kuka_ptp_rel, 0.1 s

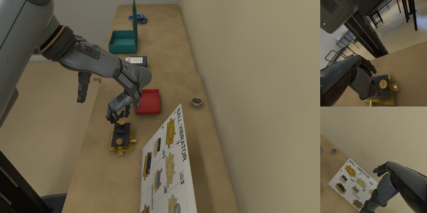R joints 75 73 -30 112 -101 101 -129, 483 -148 473, 0 0 -100, 100 0 0, 96, tips 17 -13 122, 29 106 123, 6 107 125, -18 107 121. L joints 46 48 -50 99 102 -103 -103, 457 154 104, 0 -1 -100, 93 35 0, 41, tips 17 -18 124, 26 -75 125, 6 -75 124, -13 -40 67. Torso joints 753. Base. Camera 553 -529 778, 9 73 -68, 99 -12 -1

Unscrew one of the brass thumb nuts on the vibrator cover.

R: PTP_REL {A1 0.06, A2 -0.07, A3 -0.04, A4 -0.03, A5 -0.03, A6 0.03, A7 0.02}
L: PTP_REL {A1 -0.26, A2 -0.11, A3 -0.22, A4 -0.92, A5 -0.50, A6 0.12, A7 -1.04}
